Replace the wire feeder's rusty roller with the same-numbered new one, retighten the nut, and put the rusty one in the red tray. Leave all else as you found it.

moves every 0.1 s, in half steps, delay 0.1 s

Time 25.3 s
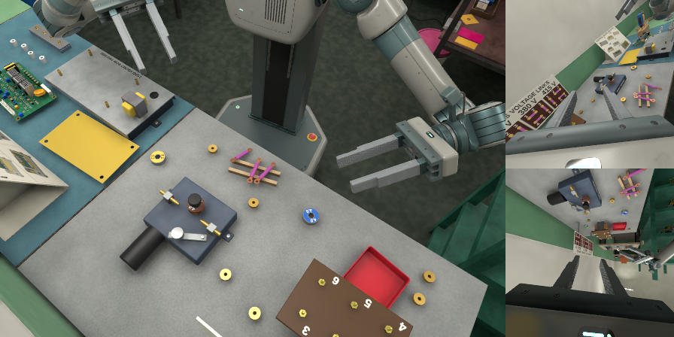C558 R458614380543544421590491543050e374640462 L544635337409530473483532593064e642670408

R516574450543512516500 L486526490524466488500
R516574453542512515500 L486526490524466486500
R516572453542512515500 L484526491524466486500
R516570453542512515500 L485526493523466487500
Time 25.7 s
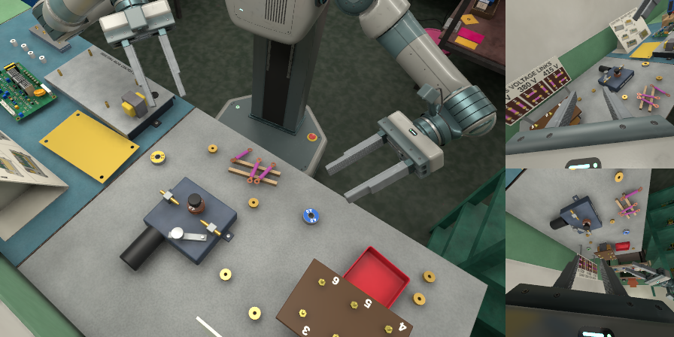C558 R461628370532567433593489534050e383633449 L541640335419542460465520591064e646662407

R516570453542512515500 L488526494524466488500
R516570453542512515500 L488526494524466488500
R514568454542512515500 L488526494524466488500
R515568455542512515500 L487526495523466487500
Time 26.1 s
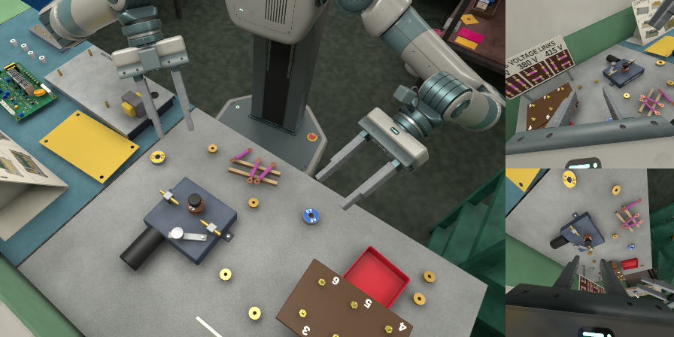C558 R464641361521585452596490524050e395627437 L539646333432554451447510584064e645655401

R515568455542512515500e583458438 L488526494523466487500
R517568454542512515500 L489526495524466486500
R515564455540512516500e597458443 L489526495525466487500
R516562457539512514500 L488524496523466487500
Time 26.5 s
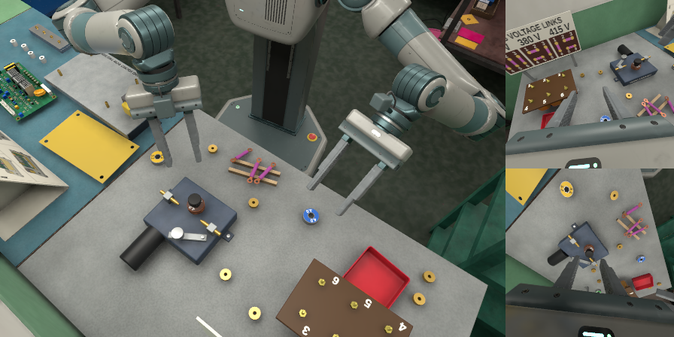C558 R467654352510597476599493515050e411621426 L537651331448567447431504572064e636654390

R514558461536512514500 L486526497523466487500
R512544468528508512500 L487524499523468487500
R508530480520508508500e578470473 L487522499521470488500e435490452
R503514491509520503500 L491514501516476491500e460484467
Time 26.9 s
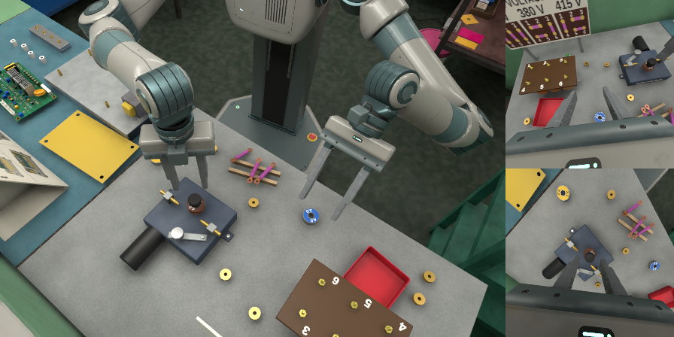C558 R470664345501600498600499508050e429616418 L535656330464578448418500557064e623654381

R501502497501540502500 L494508502510484493500e478482479
R501498502498574501500 L497502502505492497500e490488490
R501498502498604501500
R499500503500624500500
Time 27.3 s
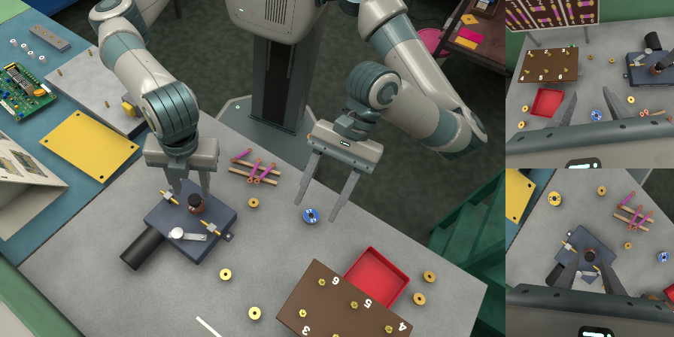C558 R470665344500600500595500468050e431614418 L534658330473582451413500549064e620651378

R499498503500630500500 L499498503500500500500
R499498503498630501500
R499498503498630501500
R499498503498632501500
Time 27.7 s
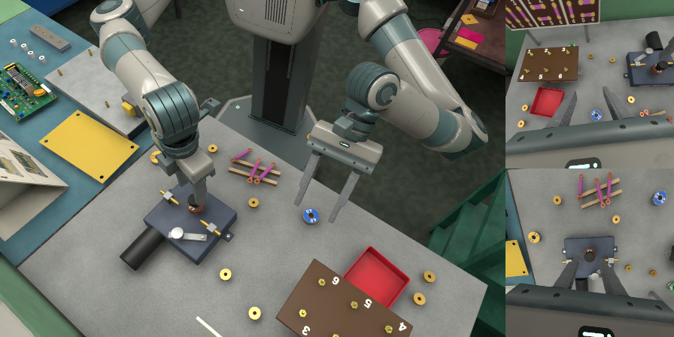C558 R470665344500600500552500414050e431615418 L534658330473583451413500549064e620651378

R498498504500632500500
R499498506500632500500
R498498504500626500500e509516499
R499498503500604500500
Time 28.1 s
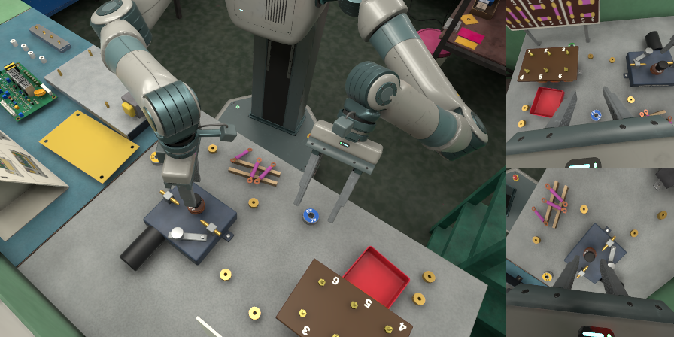C558 R470665344500600500473500404050e431617418 L534658330473583451413500549064e620651378

R499498503500574500500
R499498503500542500500
hold
hold
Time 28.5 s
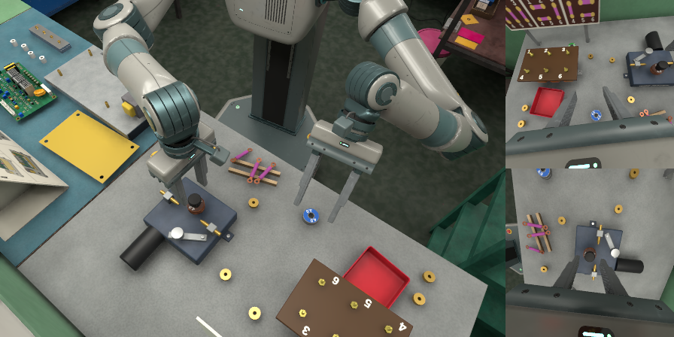C558 R470665344500600500435500424050e432618417 L534658330473583451413500549064e620651378

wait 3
L499496503
R499496506
L499494506
R499496506
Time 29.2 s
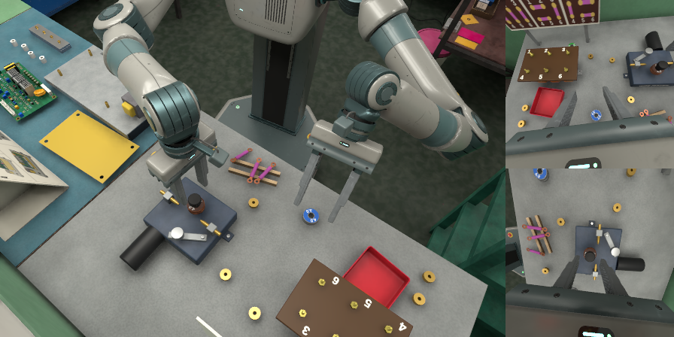C558 R470665344500600500435500424050e432618417 L534658330473583451413500549064e620651378

R499496506
L499498503
hold
R499500503
R499512503
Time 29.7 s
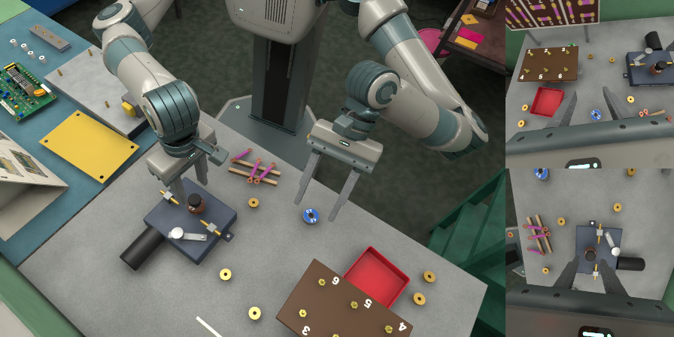C558 R470665344500600500435500424050e431618418 L534658330473583451413500549064e620651378

R499528503
R498546501
R498554501
R498550501
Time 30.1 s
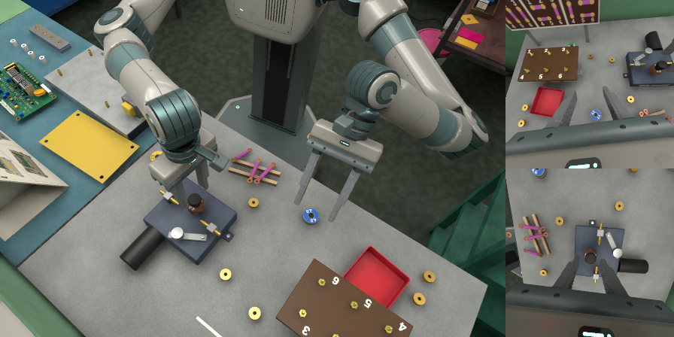C558 R470672344500600501435500424050e431622418 L534658330473583451413500549064e620651378

R498536504
R499520503
hold
hold
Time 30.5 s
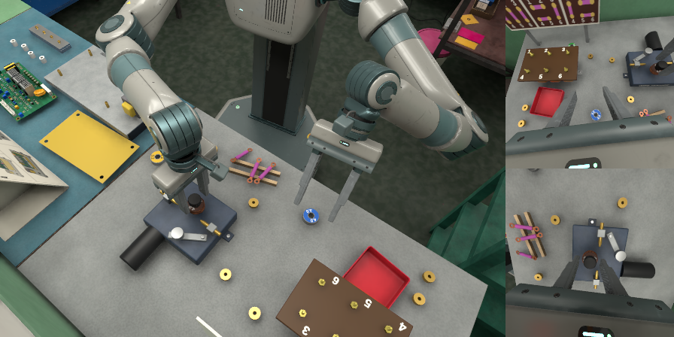C558 R470677344500600500435500424050e430625418 L534658330473583451413500549064e620651378

R501498504500500500460
R501498504500500500460
R499498503500500500465
hold
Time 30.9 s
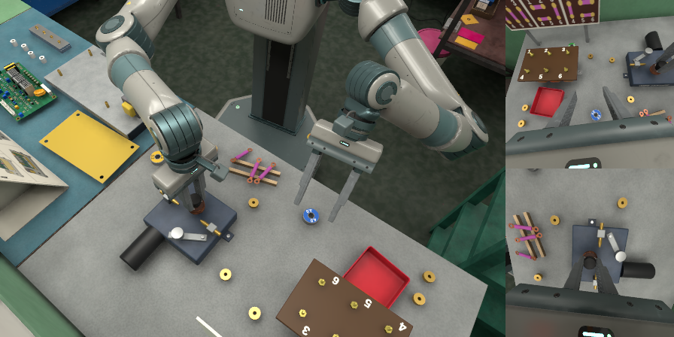C558 R470677344500600500435500424027e431625418 L534658330473583451413500549064e620651378

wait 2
R501498504500482500500
R501496504500460500500
R501496504500422500500
R501496504500392500500
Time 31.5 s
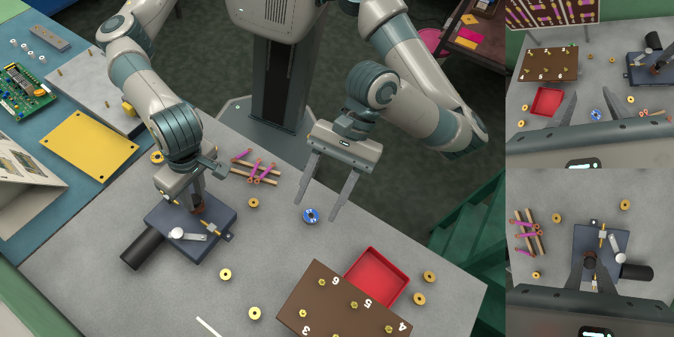C558 R470677344500600500446500416027e430624418 L534658330473583451413500549064e620651378

R501496504500372500500
R501496504500366500500
R501496504500364500500
R501496504500364500500
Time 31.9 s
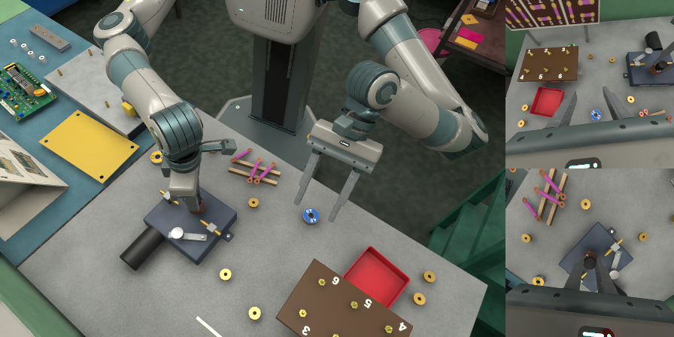C558 R470677344499600500519500402027e430622418 L534658330473583451413500549064e620651378

R500496507502364499500
R500496507502364499500
R500496507502364499500
R500496507502364499500
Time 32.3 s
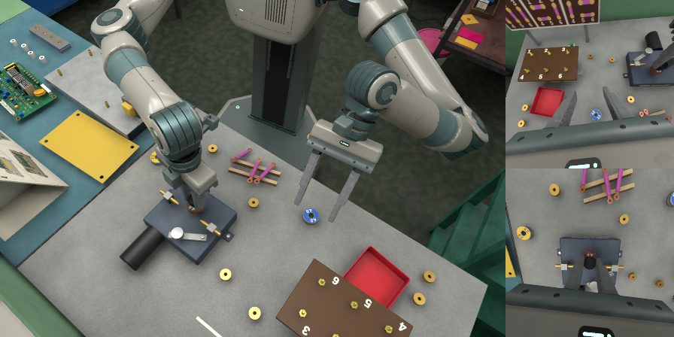C558 R470677344500600500586500448027e429621418 L534658330473583451413500549064e620651378

R500496507502364499500
R500496507500362500500e507498495
R500496507500362500500
R500496507501364502500
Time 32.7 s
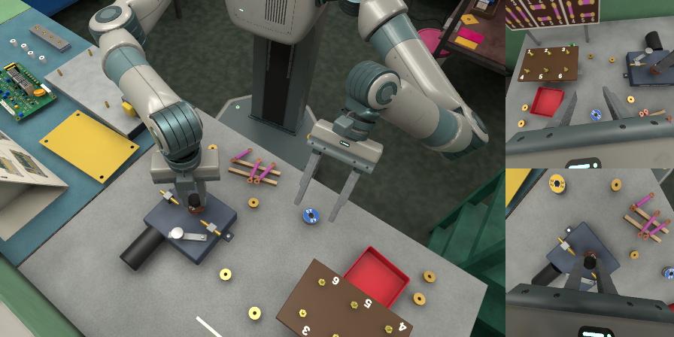C558 R470677344500600499596500529027e428620418 L534658330473583451413500549064e620651378

R499496506501364502500
R499496506501364502500
R497496507501364502500
R497496507501364502500
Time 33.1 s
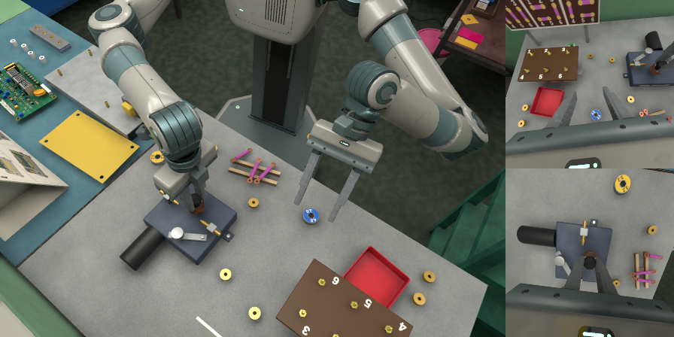C558 R470677344500600500543500590027e428618418 L534658330473583451413500549064e620651378

R497496507501364502500
R497496507501364502500
R499496506500364500500
R499496506500364500500
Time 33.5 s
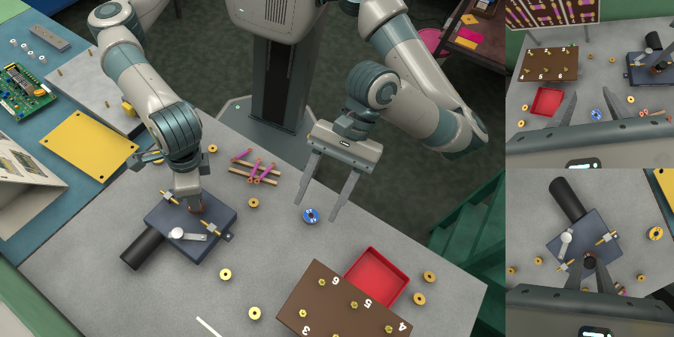C558 R470677344500600500453500588027e428617419 L534658330473583451413500549064e620651378

R499496506500364500500
R499496506500364500500
R499496506500364500500e508504497
R499496506500368500500
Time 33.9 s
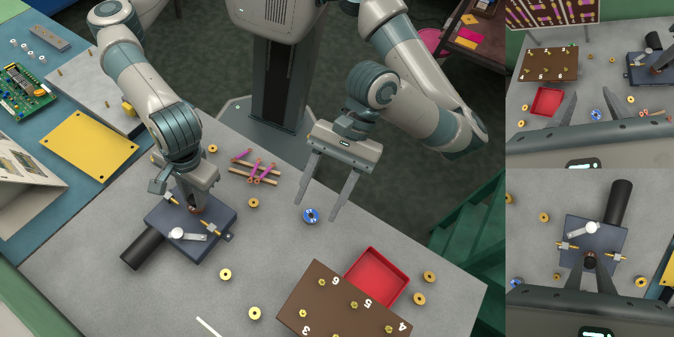C558 R470677344500600500406500534027e428617418 L534658330473583451413500549064e620651378

R499496506500392500500
R499496506500422500500
R499496506500458500500
hold
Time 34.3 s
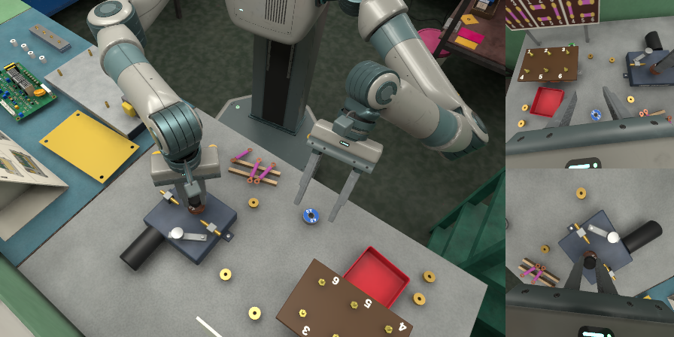C558 R470677344500600500403500474027e428617418 L534658330473583451413500549064e620651378

R499496506500494500500
hold
hold
R499496506500518500513
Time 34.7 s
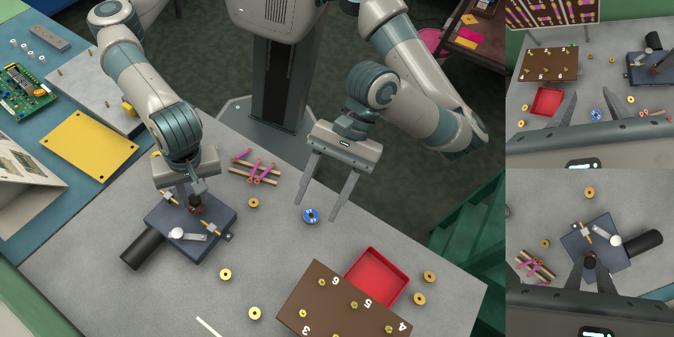C558 R470677344500600500405500469027e428617418 L534658330473583451413500549064e620651378

R499496506500540500500
R499496503500576500500
R498498501500606500500
R498500501500624500500
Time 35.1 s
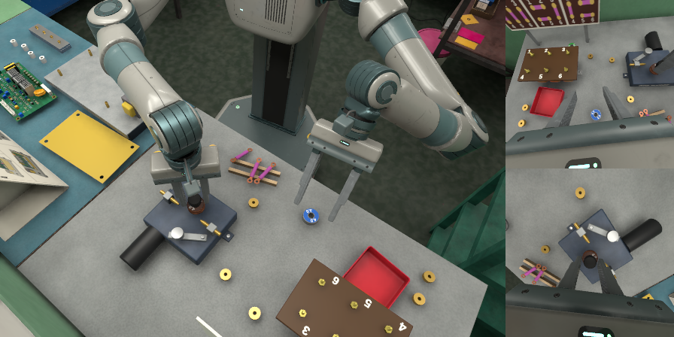C558 R470677344500600500400500499040e429617418 L534658330473582451413500549064e620651378

R499498503498632501500
R499498503498634501500
R499496503500634500500
R499498503499634498500e505512497
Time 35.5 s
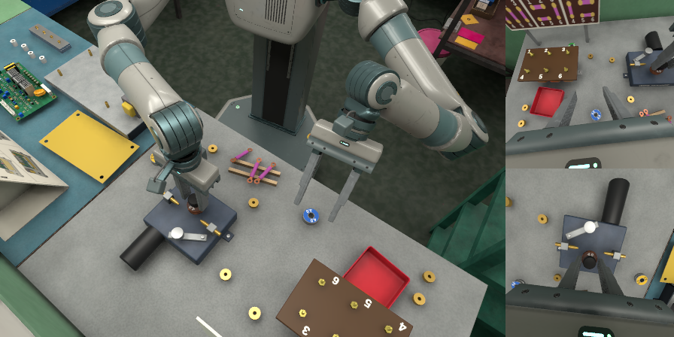C558 R470677344500600500430500572040e429617418 L534658330473583451413500549064e620651378

R499498503499634498500
R498498504500634500500
R498496504500634500500
R499498503500634500500
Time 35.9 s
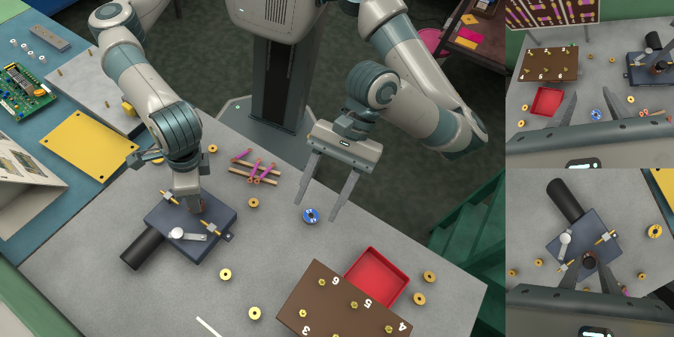C558 R470677344500600500516500599040e429618418 L534658330473583451413500549064e620651378

R499498503498634501500
R499498503500634500500
R499498503500634500500
R499498503500634500500e509514499
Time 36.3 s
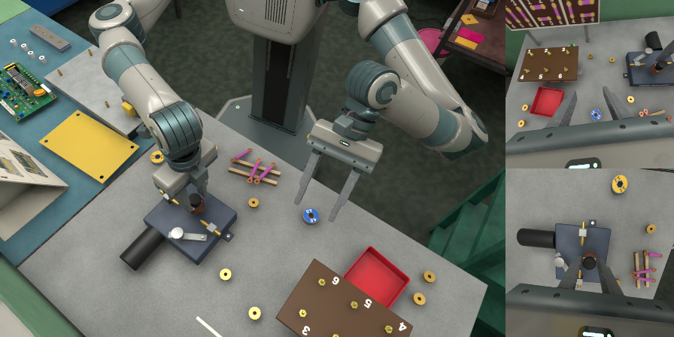C558 R470677344500600500578500563040e429619418 L534658330473583451413500549064e620651378

R499498503498634501500
R499498503498634501500
R499498503500634500500
R499498503500634500500
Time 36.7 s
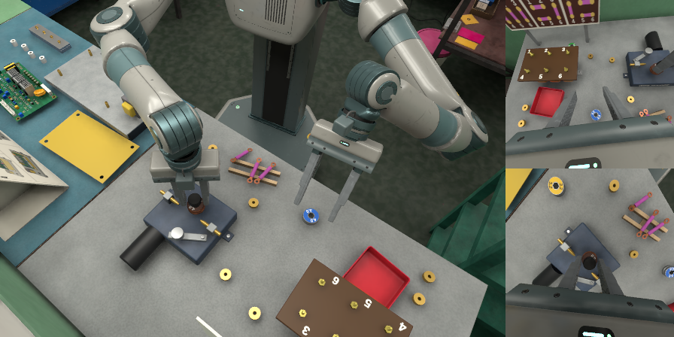C558 R470677344500600500599500485040e429621418 L534658330473583451413500549064e620651378

R498498504500634500500
R499498503500634500500
R499496503500634500500
R499498503500634500500
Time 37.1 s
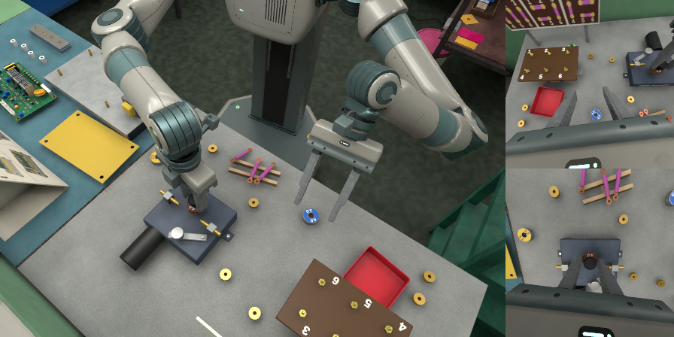C558 R470677344500600500556500417040e429622418 L534658330473583451413500549064e620651378

R499498503498634501500
R499498506498634501500e508516497
R499498506500628500500
R501498504500604500500
